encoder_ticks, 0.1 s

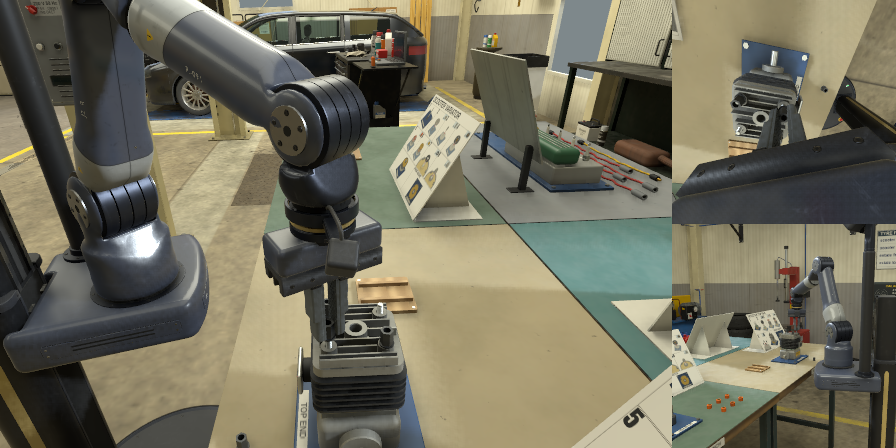R joints 55 30 81 0 69 -157, 327 -375 202, 0 0 -100, -98 -22 0, 12. Torso joints 540. Base. Camera 243 -713 505, 25 86 -46, 96 -29 -3
2669,2391,2969,2048,2832,260,12,540,0,0,2048

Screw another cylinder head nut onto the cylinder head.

2669,2396,2973,2048,2823,260,7,540,0,0,2048
